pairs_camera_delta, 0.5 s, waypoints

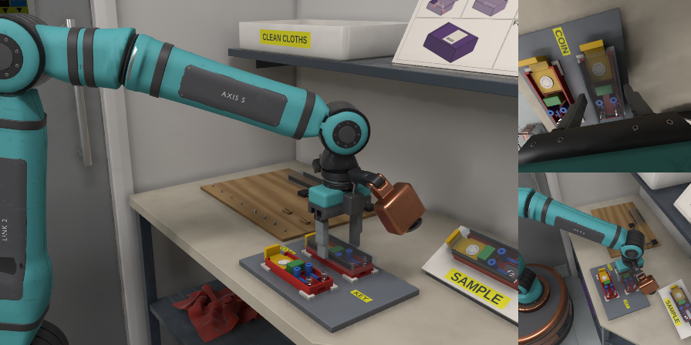R 148 135 982, 3 95 31, 83 -19 52, 67. Camera 482, -2 -95 -31

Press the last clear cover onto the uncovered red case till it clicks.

position x=-35 y=-23 z=-15 rotation rx=+3.3 ry=+1.7 rz=-4.6 grip=-37
